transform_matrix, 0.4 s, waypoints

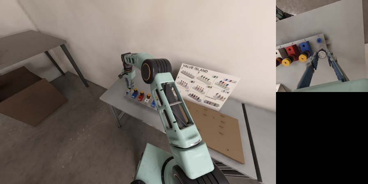R 497 470 75, -1 -1 -100, 9 100 -1, 31. Base. Head 24 50. Camera -9 166 694, 59 26 -77, 40 -92 0
matrix: -0.996 0.088 -0.006 0.497 0.088 0.996 -0.006 0.470 0.005 -0.006 -1.000 0.075; gripper: 0.031
base: 0.000 0.000 0.000
head: 0.413 0.874

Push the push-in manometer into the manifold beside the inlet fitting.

matrix: -0.996 0.088 -0.002 0.497 0.088 0.996 -0.002 0.470 0.002 -0.002 -1.000 0.061; gripper: 0.022
